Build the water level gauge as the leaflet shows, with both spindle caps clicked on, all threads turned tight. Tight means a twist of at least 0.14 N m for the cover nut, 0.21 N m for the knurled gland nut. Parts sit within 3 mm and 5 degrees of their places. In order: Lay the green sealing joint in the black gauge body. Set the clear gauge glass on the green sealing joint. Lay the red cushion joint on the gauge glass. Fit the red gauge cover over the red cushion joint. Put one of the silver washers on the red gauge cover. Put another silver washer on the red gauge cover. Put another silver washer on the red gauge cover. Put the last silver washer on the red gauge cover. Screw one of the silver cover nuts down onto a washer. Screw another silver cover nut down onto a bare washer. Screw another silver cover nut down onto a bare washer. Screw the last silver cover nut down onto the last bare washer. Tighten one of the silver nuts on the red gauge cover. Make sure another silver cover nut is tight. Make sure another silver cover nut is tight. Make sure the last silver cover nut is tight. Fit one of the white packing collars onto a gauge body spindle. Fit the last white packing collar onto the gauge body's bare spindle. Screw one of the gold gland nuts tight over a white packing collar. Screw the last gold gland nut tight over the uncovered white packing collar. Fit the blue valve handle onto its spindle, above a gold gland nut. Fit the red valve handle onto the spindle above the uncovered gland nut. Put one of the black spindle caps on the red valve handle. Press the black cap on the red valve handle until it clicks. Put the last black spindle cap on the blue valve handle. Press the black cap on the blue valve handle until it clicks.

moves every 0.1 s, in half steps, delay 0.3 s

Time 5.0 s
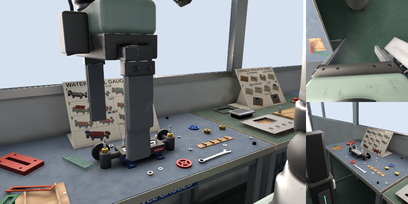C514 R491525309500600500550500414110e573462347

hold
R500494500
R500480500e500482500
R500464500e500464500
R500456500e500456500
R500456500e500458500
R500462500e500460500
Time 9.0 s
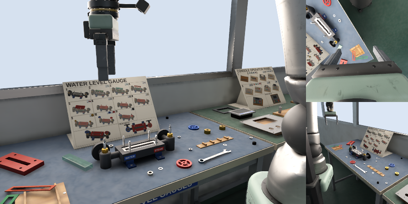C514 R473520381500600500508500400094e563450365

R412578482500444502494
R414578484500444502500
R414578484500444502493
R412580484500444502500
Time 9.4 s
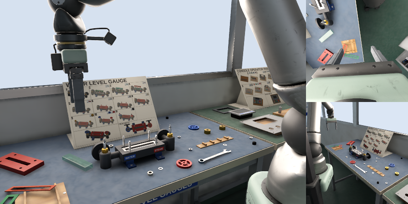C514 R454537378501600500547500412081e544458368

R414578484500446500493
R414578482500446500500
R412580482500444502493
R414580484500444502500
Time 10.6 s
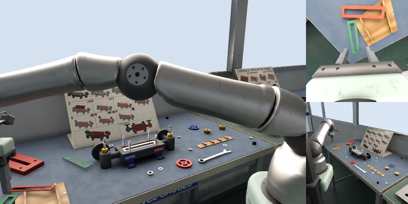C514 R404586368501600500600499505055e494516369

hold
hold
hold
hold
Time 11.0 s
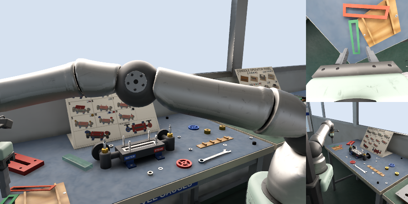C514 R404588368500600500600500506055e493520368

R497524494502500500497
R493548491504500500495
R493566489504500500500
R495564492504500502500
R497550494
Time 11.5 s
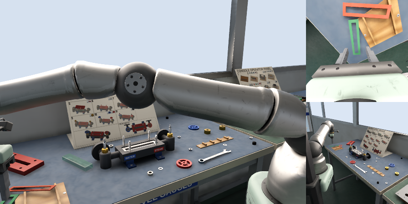C514 R403592367500600501600500506050e493521368

R498532498
R498514500
hold
hold
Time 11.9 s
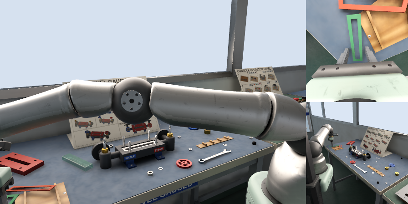C514 R402604365500600503600500506050e492529366

R500506502
R500504502500500500474
hold
hold
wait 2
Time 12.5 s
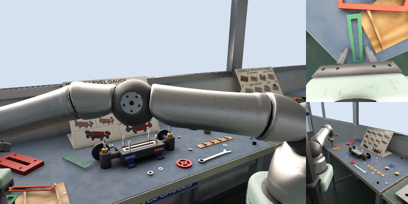C514 R402604365500600503600500506050e491530366

hold
R500480502
R505454506500502500500
R520424520500510500500
R539412537500516500500
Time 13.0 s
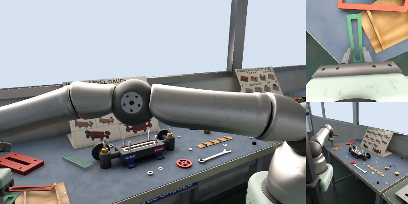C514 R402604365500600503600500506033e491530366

R559420555498522500500
R575440570498528498500
R583458579500532498500
R588470582500534498500
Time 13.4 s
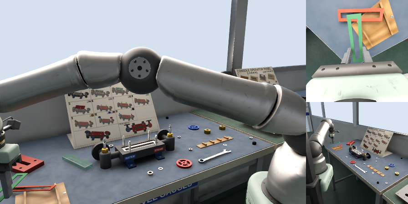C514 R408588371499600503600501497033e496513369

R588474582498534498500
R588476584498534500500
R588474582500534500500
R588474582500534498500
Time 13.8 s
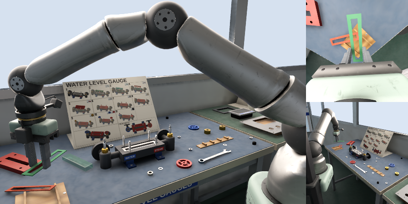C514 R427579389500600502596500472033e509489379

R588474582498534498500
R588474582498534500500
R588474582500534500500
R586474583500534500500
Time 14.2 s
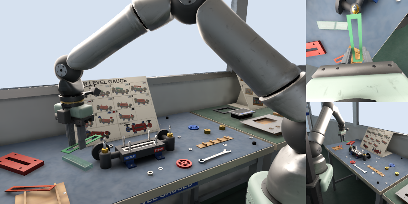C514 R446573407501600501585500448033e523476386

R586476585500534500500
R586482583500534500500
R579498575500532500500
R566514562500526500500
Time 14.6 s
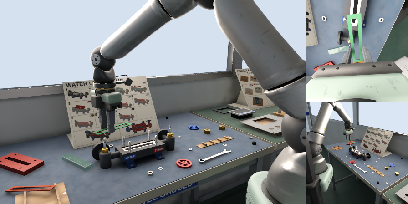C514 R466567426500600501569500427033e536467390

R540528541500516500500
R518534518500506498500
R505524506500502498500
hold
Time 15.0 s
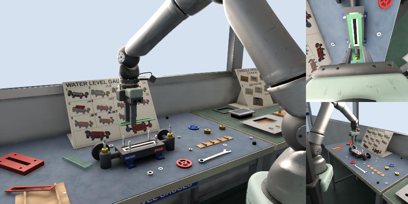C514 R482568441500600500551500414033e544464393

hold
hold
hold
hold
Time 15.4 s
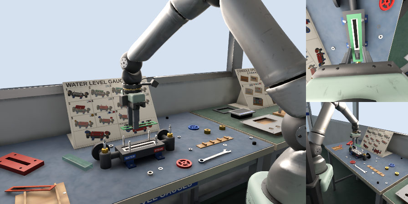C514 R483572442500600500550500413033e543465395

hold
R502516502
R502534504
R500552504
R500558504
R500550502
R500534500
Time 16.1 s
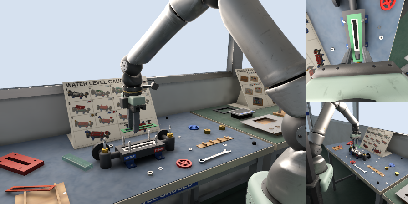C514 R483576443500600500550500413033e542466396

R500518500
hold
hold
hold
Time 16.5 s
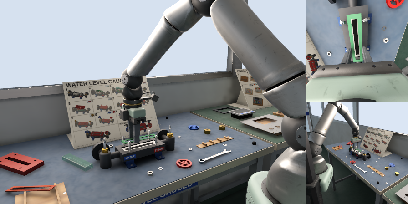C514 R484586443500600500550500413033e538470400

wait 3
R500512498497498506500
R498524498495498510500
R500524502
R500516500
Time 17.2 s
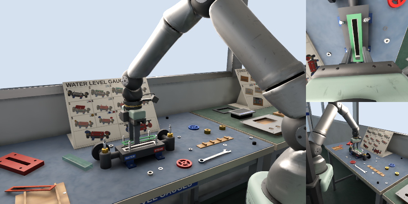C514 R483587443500600500550500413033e538470400

R502506502
R504502504500500500510
R504500504
hold
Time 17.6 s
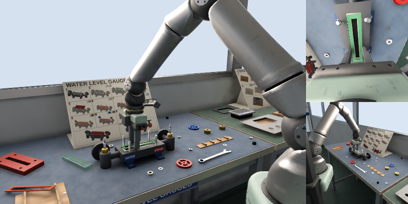C514 R483591443496600498551500414033e538472403

hold
hold
hold
hold
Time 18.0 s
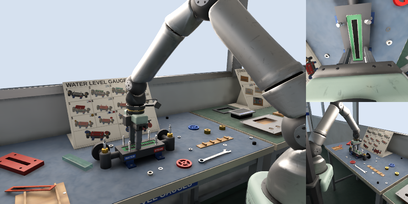C514 R484592444496600498551500414043e539472403

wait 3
R500476500
R498450498500502500500
R484428495500510500500
R463420493500520498503
R435434488500540498500
R404458481500558498503
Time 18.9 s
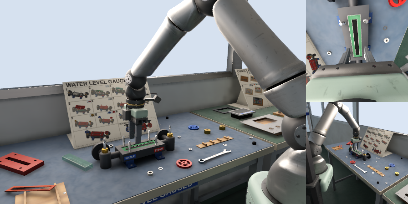C514 R484584443496600498549500413043e541469401

R386488478500568496500
R379506477502572496503
R377516475502576498500
R381522475500574498500
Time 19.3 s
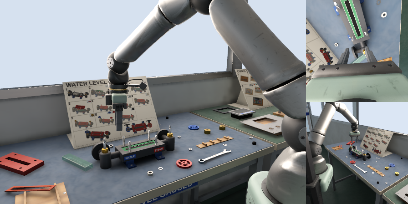C514 R467572440497600499516500401049e536469395

R394534477500566498500
R410546482500556500500
R443548489500534500500
R476542498500516500503
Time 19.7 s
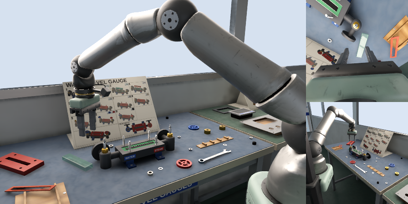C514 R440575435500600500462500408052e517485391

R494524501
hold
hold
hold
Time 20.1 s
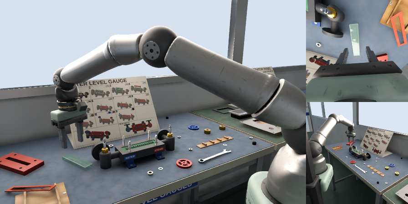C514 R430585433501600500442501419055e506501391

hold
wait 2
R504522504
R509546505
R509564505498502500500
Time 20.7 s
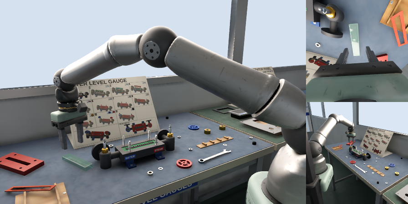C514 R430585433500600500442501419055e506501391

R506570503
R504556502
R502534500
R500514500
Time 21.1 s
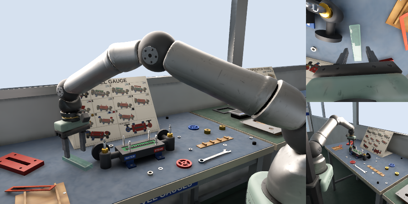C514 R431596434500600500441500419055e505504392

R500506500
hold
R500500500500500500469
R500498500
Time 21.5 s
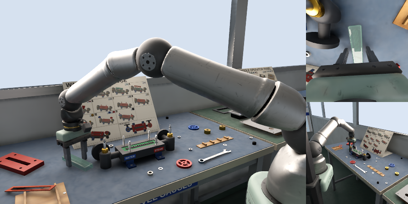C514 R431603434500600500441500419055e503507393

hold
hold
hold
hold
hold
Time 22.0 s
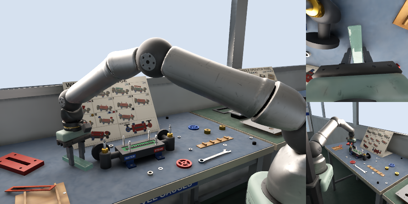C514 R432603434500600500441500419033e503507393

hold
R500498498
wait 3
R500476500
R500448500
R500416500
R502396502
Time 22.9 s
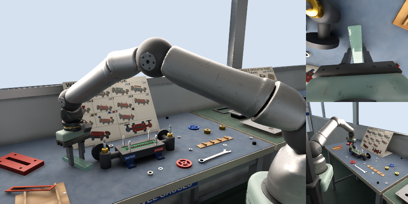C514 R432602433500600499441500419033e503507393

R512384503500494500500
R527386506500484500500
R553410513500468500500
R580440519500454500500
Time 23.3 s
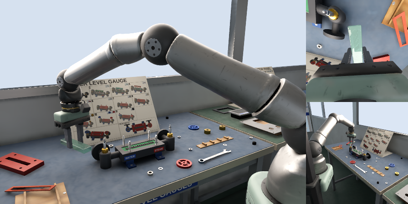C514 R432583434500600500442500419033e507499392

R602474523500442500500
R615500524500434500500
R617516526500432498500
R617522526500432498500
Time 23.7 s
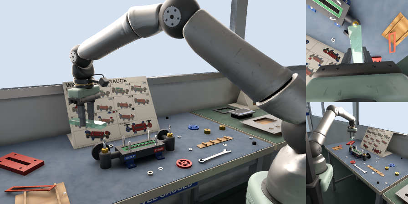C514 R446566437499600500467500406033e518483391

R615530526500434500500
R609536524500438500500
R584548519500450498500
R555556513500466500500
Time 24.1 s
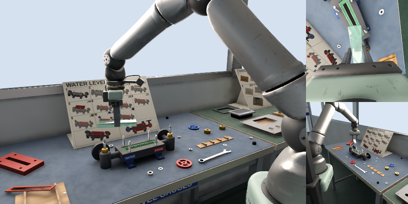C514 R472570442500600500518500402033e534470394

R527552506500482500500
R510538503
R500520500
R500506500
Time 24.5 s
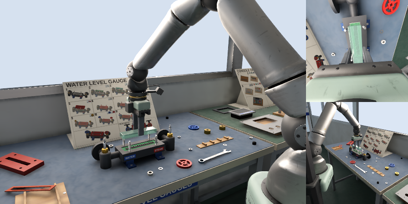C514 R488581446500600500549500413033e543467399

hold
hold
hold
hold
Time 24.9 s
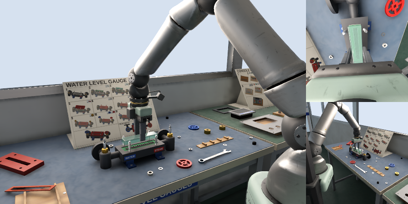C514 R489585446500600500550500413033e542469401

hold
R500512500
R500526502
R500528502
R500520500
hold
R500502500
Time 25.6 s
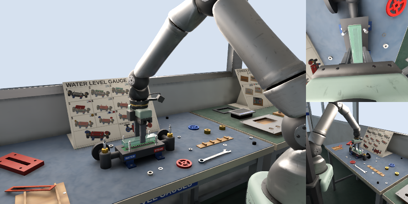C514 R489588446500600500550500413033e541470402

hold
hold
hold
R500500500
hold
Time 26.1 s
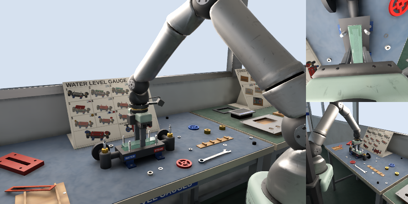C514 R489591446500600500550500413033e539471403

R500502500
hold
hold
R500502500500500502511
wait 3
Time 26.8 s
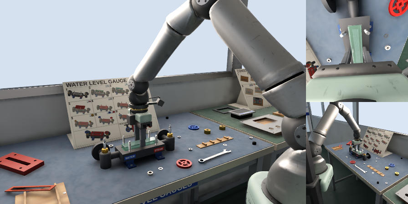C514 R489591446500600500550500413033e539471403

hold
hold
R498478500
R494454497500502498500
R480436484500506498500
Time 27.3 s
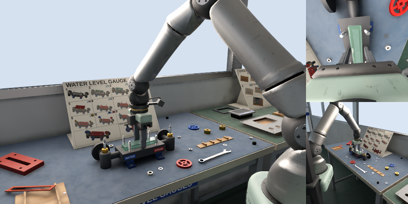C514 R489591446500600500550500413044e539471403

R463428471498510498500
R440440453496514496500
R420462439495520494500
R409484430495522494500
